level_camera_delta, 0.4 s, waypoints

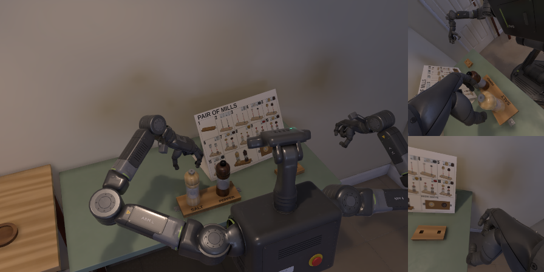R 536 989 1175, -39 92 -3, -6 0 100, 29, tips 16 17 107, 16 77 107, 6 43 74, -10 40 66, -21 40 59. L -81 933 983, 0 100 0, -97 0 -23, 60, tips 15 -10 125, 24 -84 126, 6 -84 126, -10 -40 66, -22 -39 60. Base. Camera 1164, -1 63 78, 100 2 0

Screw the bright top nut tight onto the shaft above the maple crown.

R499500499500500500500t500500500i500500500m500500499r500500500l500500500 L437484451500501500501t500501500i500500500m500500500r500500500l500500500 B500500500
